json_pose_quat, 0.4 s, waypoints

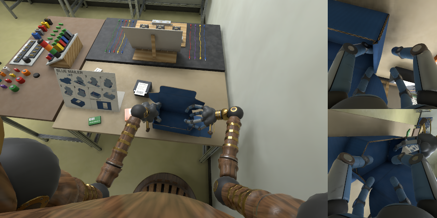R 575 -84 110, 5 83 -55, 66 39 65, 75, tips 0 -47 179, 47 0 179, 0 47 179, -48 0 179. L 598 163 74, 49 -14 -86, -67 56 -48, 73, tips 0 47 179, 45 8 178, 3 -46 179, -47 0 179. Base. Camera 97 10 1020, 49 8 -87, 16 -99 0
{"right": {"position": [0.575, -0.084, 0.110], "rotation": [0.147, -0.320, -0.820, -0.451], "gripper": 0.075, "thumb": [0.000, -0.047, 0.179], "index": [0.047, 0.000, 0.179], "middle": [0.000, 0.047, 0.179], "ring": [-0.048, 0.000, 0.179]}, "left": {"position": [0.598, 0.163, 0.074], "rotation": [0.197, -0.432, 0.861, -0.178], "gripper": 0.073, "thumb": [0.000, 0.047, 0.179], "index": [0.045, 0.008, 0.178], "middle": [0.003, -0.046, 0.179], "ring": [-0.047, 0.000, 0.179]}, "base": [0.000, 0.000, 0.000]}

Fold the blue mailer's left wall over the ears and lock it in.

{"right": {"position": [0.573, -0.082, 0.100], "rotation": [0.146, -0.315, -0.816, -0.463], "gripper": 0.084, "thumb": [0.000, -0.057, 0.180], "middle": [0.001, 0.047, 0.179], "ring": [-0.058, -0.008, 0.181]}, "left": {"position": [0.598, 0.161, 0.086], "rotation": [0.159, -0.453, 0.853, -0.203], "gripper": 0.071, "thumb": [0.000, 0.046, 0.179], "index": [0.045, 0.003, 0.178], "middle": [-0.003, -0.045, 0.178], "ring": [-0.047, -0.001, 0.179]}}
